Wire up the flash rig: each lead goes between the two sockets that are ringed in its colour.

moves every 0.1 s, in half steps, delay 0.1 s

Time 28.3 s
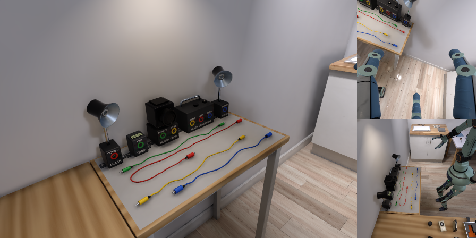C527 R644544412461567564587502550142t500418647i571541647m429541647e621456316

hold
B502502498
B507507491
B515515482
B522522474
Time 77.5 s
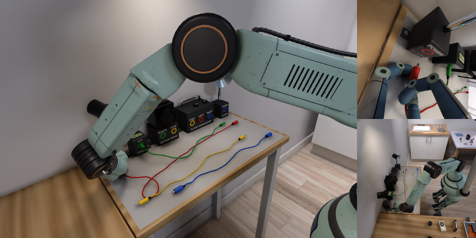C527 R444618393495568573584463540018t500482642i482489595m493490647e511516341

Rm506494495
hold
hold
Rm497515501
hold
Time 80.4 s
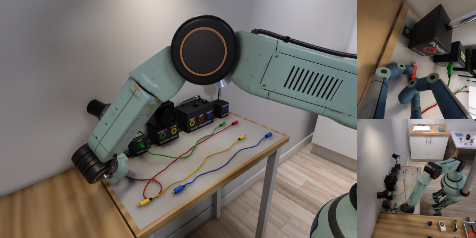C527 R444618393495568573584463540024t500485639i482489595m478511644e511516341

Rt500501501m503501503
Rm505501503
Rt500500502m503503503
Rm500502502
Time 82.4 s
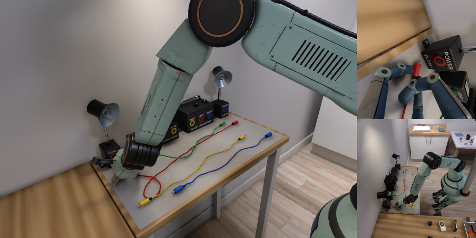C527 R443619393453568556544463582022t500485641i482489595m484514646e519504350

Rm482491504
Rm509486497
Rm510484495
hold
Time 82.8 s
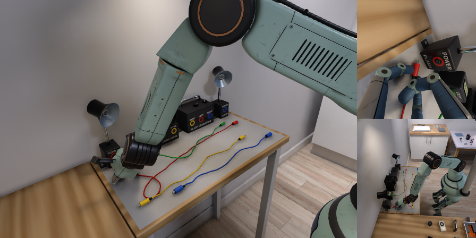C527 R443619393453568556543463582021t500485641i482489595m484512646e519504350

Rt500501497m504489496
Rt500500497m505488496
Rt500499497m506488495
Rt500501496m506488495
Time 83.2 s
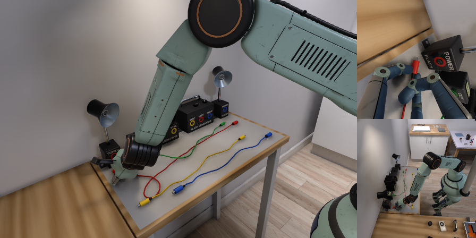C527 R443620393453568555543463582016t500482639i482489595m492505644e519504350

Rt500505495m507488494
Rt500509494m507488495
Rt500514492m506489495
Rt500516491m506490495
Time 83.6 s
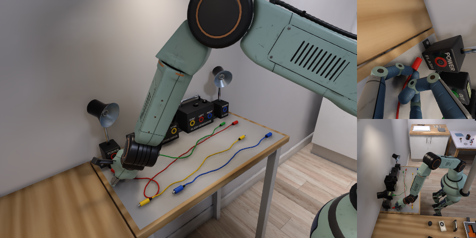C527 R442620393453569555543464582012t500483636i482489595m495499642e519504350

Rt500518489m507488493
Rt500518489
Rm508484492
hold
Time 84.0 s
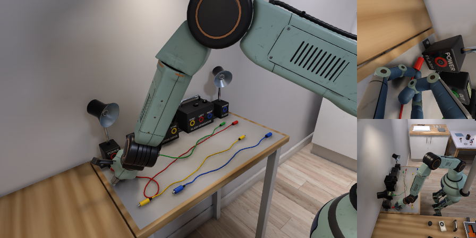C527 R442620393453568555544464582008t500491634i482489595m497506644e519504350

hold
hold
hold
Rt500490509m503491496
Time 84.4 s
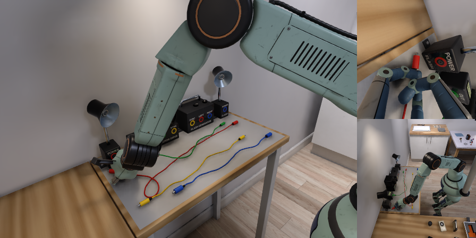C527 R442620393453568556544463582005t500494632i482489595m497505645e519504350

Rt500474515m491505500
Rt500476510m491505500
Rt500480504m492506500
Rt500487499m488507502
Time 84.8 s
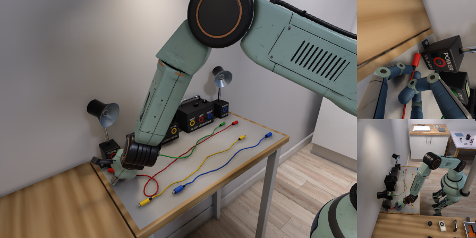C527 R442619393452568556544464582020t500479641i482489595m491507645e519504350

Rt500487498m490506502
Rt500487498m492504502
Rt500489497m489504503
Rt500493499m485505504
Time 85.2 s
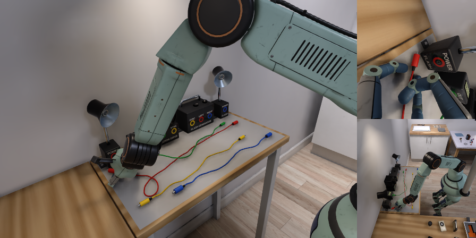C527 R442619393452568556544464582030t500471636i482489595m485512645e519504350

Rm480505504
Rt500496500m477505505
Rt500495499m474503504
R504504499m474501504
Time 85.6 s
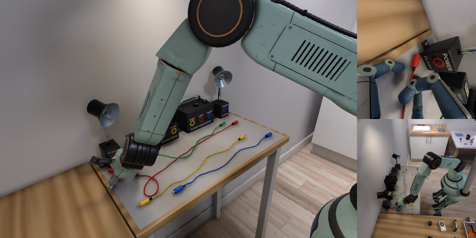C527 R442619393452568556544463582036t500465635i482489595m482515646e519504350

R507482494
R512458489500494500500m500496501
R514446489498480500500m510494499
R511454494498474500500m516496497
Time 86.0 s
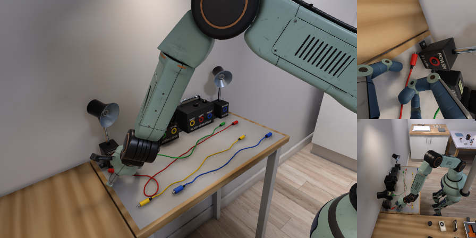C527 R444613391450568554540463584045t500461634i482489595m470514649e524496349

R506478499500484500500m506499498
Rm500501499
hold
Rm498501500
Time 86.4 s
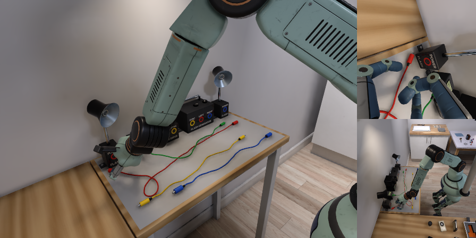C527 R444609390445568549532463587039t500461634i482489595m480512646e526493350

Rt500496504
Rt500512505
Rt500514505
Rt500517503
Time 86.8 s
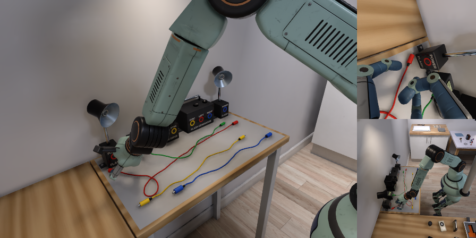C527 R444609390445568549532463587037t500465638i482489595m479512646e526493350

Rt500516500
Rt500512500
Rt500507500
Rt500502501
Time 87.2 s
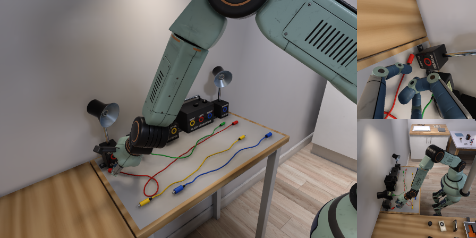C527 R444609390445568549532463587024t500484639i482489595m479512646e526493350

Rt500500501
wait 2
R479506507500482500500
R460516513500466500500
R461534517500468500500
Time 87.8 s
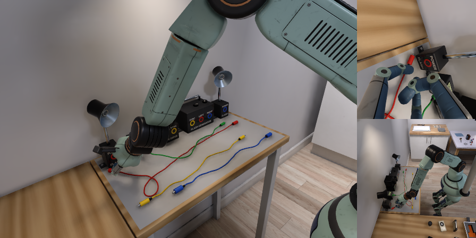C527 R443609391443568546527463589024t500485640i482489595m479512646e526494351

R468544513498474500500
R481542506498484500500
R493534504
R498520500
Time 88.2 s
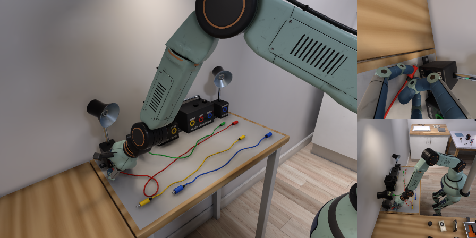C527 R435618393435568534510464593024t500485640i482489595m479512646e522503358

hold
Rm493498503
Rm489497504
Rm505490501
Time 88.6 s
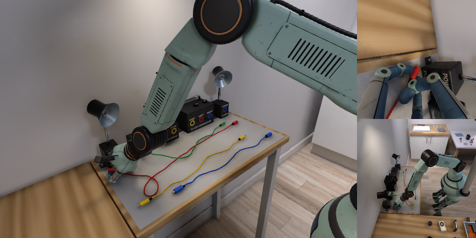C527 R435619393435568534510463593022t500485640i482489595m482513646e522504358

Rm511488496
Rm511487495
Rt500501499m507491495
Rt500503496m507491496
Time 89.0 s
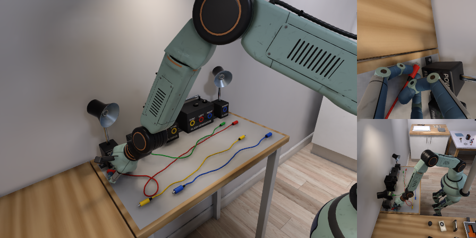C527 R435619393435568534510464593017t500483641i482489595m490507644e522504358

Rt500502496m507490496
Rt500503496m508490495
Rt500506495m508490495
Rt500510494m508490495
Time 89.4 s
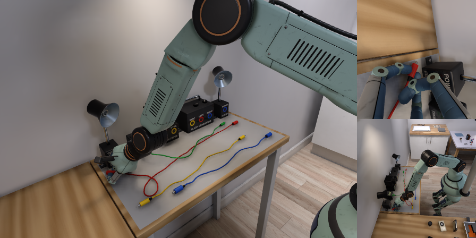C527 R435620393435568534510464593016t500481639i482489595m493505644e522504358

Rt500514492m508489494
hold
hold
Rt500503501
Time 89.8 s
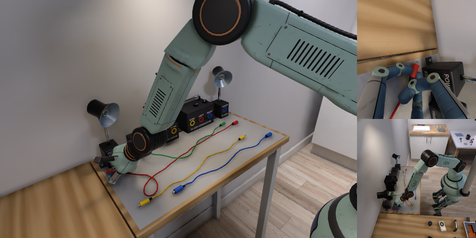C527 R435620393435568534510464593015t500483638i482489595m494507645e522504358

R502486500500502500500t500507499
R504462499502506500500t500510496
R507444496502518502500t500514492
R515438493503534503500t500514492
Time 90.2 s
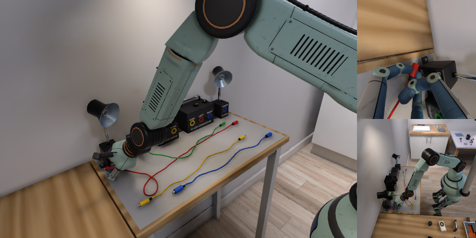C527 R436613393437568538516463592014t500483640i482489595m495507645e524499355

R521450491505546503500t500514492
R525476491506552501500
R525496491503556497500
R525502491501558496500
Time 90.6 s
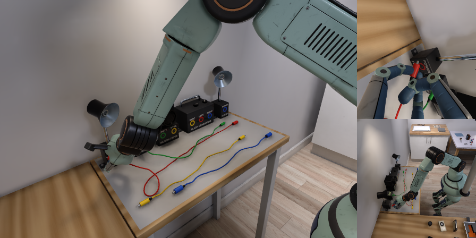C527 R441606392454566560548461579014t500485639i482489595m495508645e523496346

R523506493496556493500
R518510498490554492500
R507518503488548492500
R498524511489538494500
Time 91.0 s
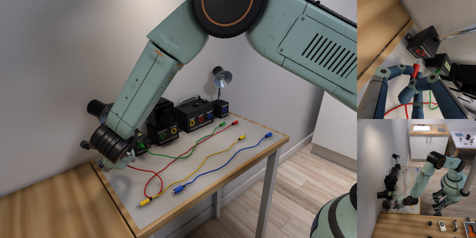C527 R446608391483571568573462557014t500485639i482489595m495509645e518502342

R494522509493524497500
R497512507498510498500
hold
hold
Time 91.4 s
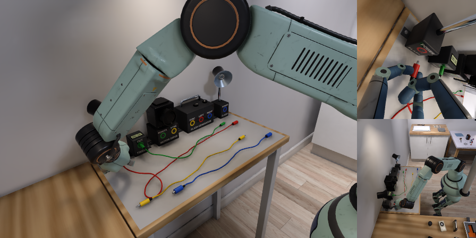C527 R446611393492574567578463551014t500485639i482489595m495509645e515507343

hold
R491500508500500502500
R485498515
R483500518500498502500
R485500515
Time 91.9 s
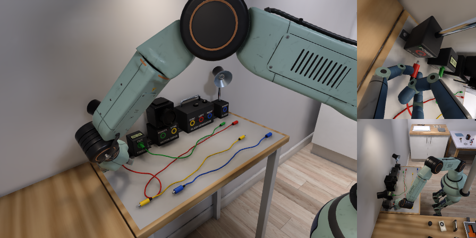C527 R444611395491574567578463551014t500485639i482489595m495509645e515509344

R488500511
R491498508
R495500505
R495500507500500502500
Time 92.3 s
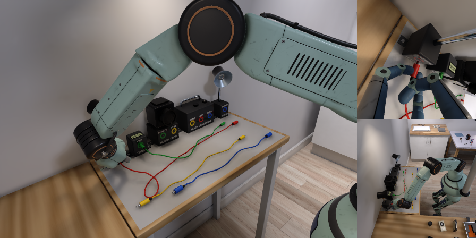C527 R441611397490573567578463551014t500485639i482489595m495509645e514510345

R495500507
R493500508
hold
hold
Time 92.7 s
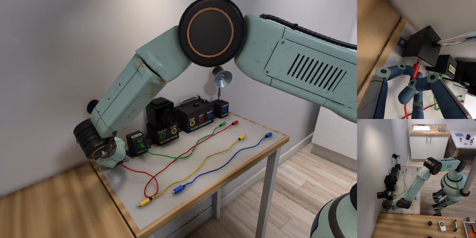C527 R441611398490573567578464551014t500485639i482489595m494509645e514511345

hold
R497502513
R496502517502500498500
R497502517
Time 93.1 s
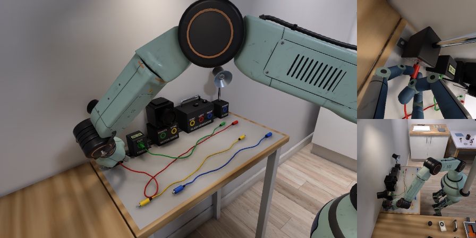C527 R440611398490573567578464551015t500485639i482489595m494509645e514511345

R499500513
Rt500500501
Rt500501498
Rt500503496
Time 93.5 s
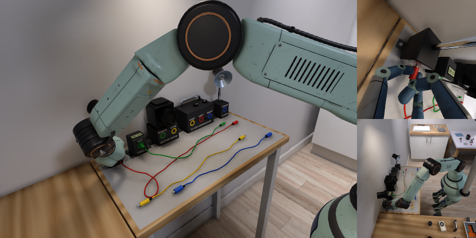C527 R440611399491573567577463551015t500483640i482489595m493507645e514512346

hold
Rt500500497m495502499
Rt500499497m491505499
R497500505t500498497m491504499
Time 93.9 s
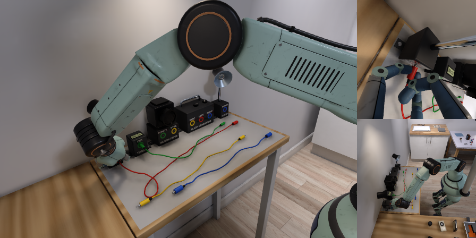C527 R440611400491573568578463551017t500481637i482489595m491506644e514512346

Rt500499497m490503499
Rt500499501m487506501
Rt500500504m492505503
Rm496503503
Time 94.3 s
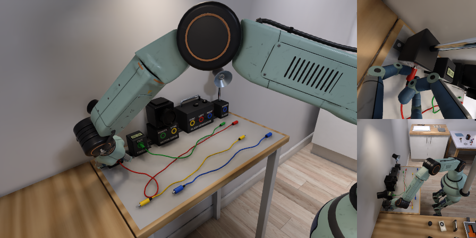C527 R440611401491573568578463551026t500480635i482489595m481511644e514512346

hold
Rt500500502
hold
Rt500501500
Rt500503496
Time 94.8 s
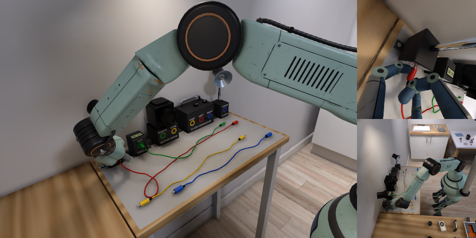C527 R440611400491573568578463551029t500480640i482489595m476514646e514512346

Rt500501496
Rt500500497
R502500500502498502500t500500497
R506496489517488504500t500500501
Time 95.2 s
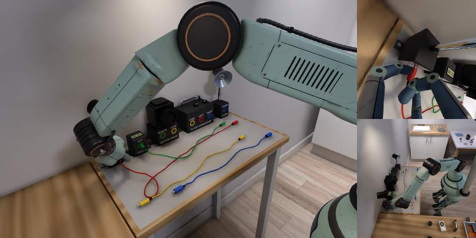C527 R440611401490573568577463551028t500481636i482489595m476514646e514512346

R509492476533476509500t500500503
R514492468542468514500
R516492468543466517500t500500502
R514490470543464521500t500499502
